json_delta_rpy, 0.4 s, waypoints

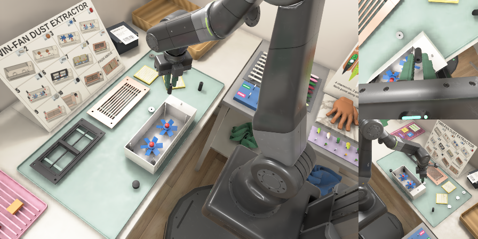R 468 -147 164, 0 -1 -100, -58 -81 1, 14. Base. Camera 205 380 790, 21 -54 -82, -85 -51 12

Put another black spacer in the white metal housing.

{"arm": {"position": {"x": -5.6, "y": 28.6, "z": -5.8}, "rotation": {"roll": 0.2, "pitch": -0.1, "yaw": 0.0}, "grip": 0.00}, "base": {"forward": 0.2, "left": -0.1, "turn_left": 0.0}}
